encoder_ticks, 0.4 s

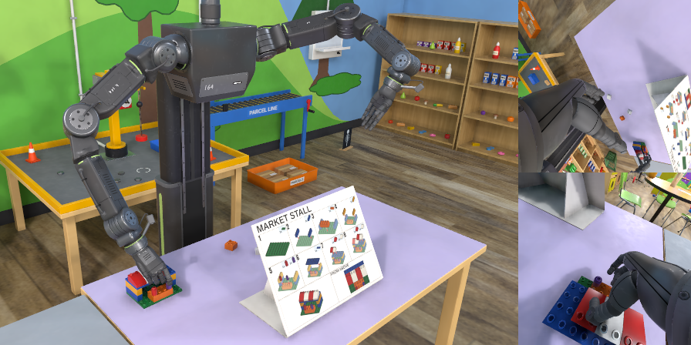R joints -1 62 -52 75 131 -12 -44, 319 -379 58, -16 37 -91, 99 2 -17, 34, tips 18 7 91, 12 71 94, 5 37 62, -8 33 55, -18 32 50. L joints 122 50 -145 79 141 -81 120, 495 311 441, 2 -80 -60, 53 -50 69, 81, tips 13 10 103, 18 -89 104, 3 -90 105, -11 -90 102, -24 -88 86. Torso joints 916. Base. Camera 1355 -1003 865, -67 64 -37, 68 73 3
2039,2755,1456,2906,3539,1908,1552,34,18,7,91,12,71,94,5,37,62,-8,33,55,-18,32,50,3432,2620,393,2950,3653,1131,3415,81,13,10,103,18,-89,104,3,-90,105,-11,-90,102,-24,-88,86,916,0,0,2048

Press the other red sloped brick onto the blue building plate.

2062,2767,1420,2924,3578,1932,1530,35,11,6,93,12,71,94,5,37,62,-9,33,54,-17,32,50,3436,2620,393,2951,3653,1128,3417,81,13,10,103,18,-89,104,3,-89,105,-11,-90,102,-24,-88,86,913,0,0,2048
